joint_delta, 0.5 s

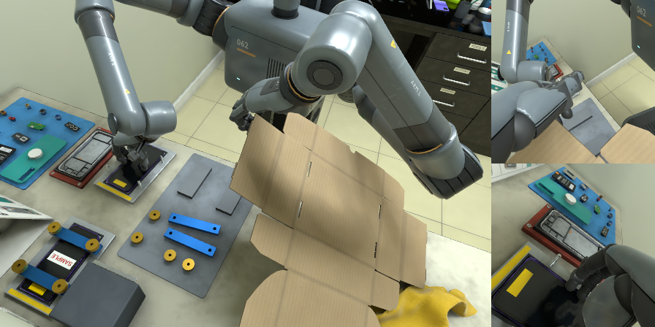R joints 112 55 -116 107 -89 89 -32, 467 -177 857, 0 1 -100, 14 -99 -1, 45, tips 17 15 123, 26 77 125, 6 77 124, -13 40 67. L joints 53 71 -3 125 133 -104 0, 359 167 1116, -23 11 -97, -12 98 14, 0, tips 67 -95 79, 27 -81 105, 6 -85 111, -16 -79 105. Torso joints 547. Camera 755 349 1516, -55 -33 -77, -57 82 5

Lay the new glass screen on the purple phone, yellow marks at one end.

R506506501504502506496499t499501500i500500500m500500500r500500500 Lt499500500i500500500m500500500r500501500
